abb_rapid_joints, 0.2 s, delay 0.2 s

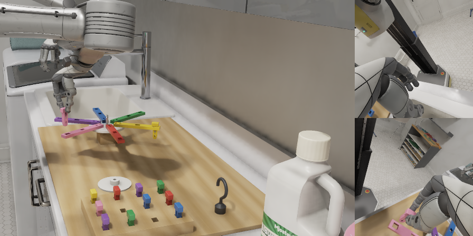R joints 78 55 -83 137 97 -46 -26, 394 -33 163, 0 0 -100, -45 89 0, 1, tips 16 37 134, 18 62 135, 7 48 68, -11 47 60. L joints 83 92 -98 102 135 -87 -121, 444 486 186, 0 0 -100, 73 68 0, 38, tips 14 -23 134, 26 -77 136, 7 -77 136, -11 -43 71. Torso joints 891. Base. Camera 146 -1330 541, 42 86 -30, 90 -42 4
T_ROB_R: MoveAbsJ [77.9,55.0,-82.5,137.0,96.6,-45.7,-26.1], vmax, fine, tool0;
T_ROB_R: g_MoveTo 1.3;
T_ROB_R: Set_thumb [16.4,37.4,134.1];
T_ROB_R: Set_index [17.5,61.6,135.3];
T_ROB_R: Set_middle [7.3,48.1,68.1];
T_ROB_R: Set_ring [-10.8,46.9,60.1];
T_ROB_L: MoveAbsJ [83.4,91.8,-97.8,101.6,135.0,-86.7,-121.2], vmax, fine, tool0;
T_ROB_L: g_MoveTo 37.7;
T_ROB_L: Set_thumb [14.1,-23.5,134.2];
T_ROB_L: Set_index [26.1,-77.4,135.6];
T_ROB_L: Set_middle [7.1,-77.4,135.5];
T_ROB_L: Set_ring [-11.0,-43.3,71.2];
Set_torso [890.5];
Set_base [0.0,0.0,0.0];

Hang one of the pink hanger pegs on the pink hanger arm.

T_ROB_R: MoveAbsJ [76.0,56.0,-83.7,136.8,93.8,-44.8,-26.0], vmax, fine, tool0;
T_ROB_R: g_MoveTo 0.6;
T_ROB_R: Set_thumb [17.3,47.9,131.1];
T_ROB_R: Set_index [19.1,51.5,131.7];
T_ROB_R: Set_middle [7.2,47.6,68.3];
T_ROB_R: Set_ring [-10.8,46.2,60.4];
T_ROB_L: MoveAbsJ [83.4,91.8,-97.8,101.5,135.0,-86.7,-121.3], vmax, fine, tool0;
T_ROB_L: Set_thumb [13.6,-23.4,134.2];
T_ROB_L: Set_index [26.1,-77.0,135.6];
T_ROB_L: Set_middle [7.1,-76.7,135.5];
T_ROB_L: Set_ring [-11.0,-43.3,71.3];
Set_base [0.1,0.0,0.0];
